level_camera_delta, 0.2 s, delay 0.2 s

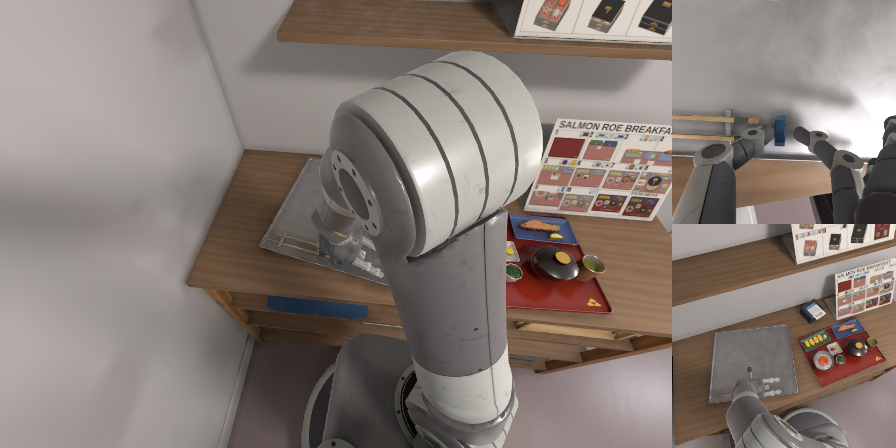R 20 728 401, 7 97 23, 95 0 -32, 25, tips 0 -25 176, 30 125 157, 0 23 178, -30 125 157. Base. Camera 766, 0 82 57, 100 0 0

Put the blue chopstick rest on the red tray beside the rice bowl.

R504506499500500500501t500500500i500500500m500500500r500500500 B500500500
